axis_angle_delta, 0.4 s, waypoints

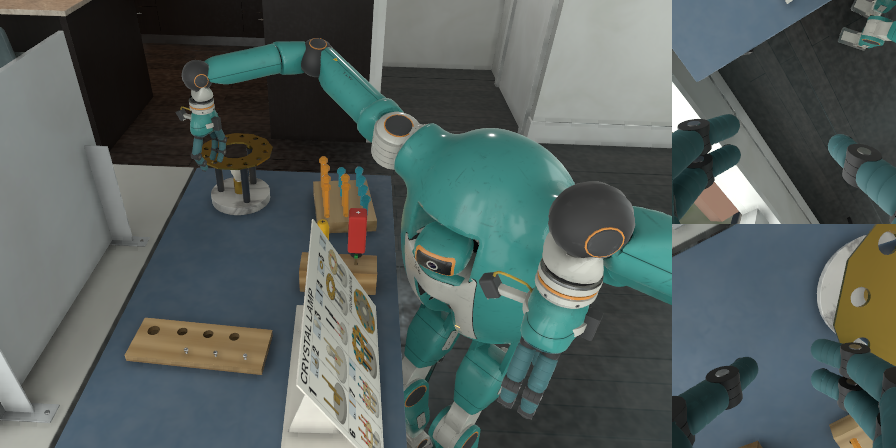R 329 -638 224, -1 -3 -100, -88 -47 2, 36, tips 0 -27 146, 12 26 147, -12 26 147. L 399 357 413, 1 0 -100, -96 -28 -1, 60, tips 0 39 145, 12 -38 146, -12 -38 146. Base. Camera 829 515 933, -50 -62 -60, -79 62 2

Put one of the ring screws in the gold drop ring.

right position: 6.6 8.8 -1.5; rotation: 0.07 0.02 1.00 11.9; gripper: 1.3; thumb: 0.0 1.2 -0.1; index: 0.0 -1.2 -0.1; middle: 0.0 -1.2 -0.1
left position: 0.0 0.0 0.0; gripper: 6.0; thumb: 0.0 0.0 0.0; index: 0.0 0.0 0.0; middle: 0.0 0.0 0.0
base: 0.0 0.0 0.0
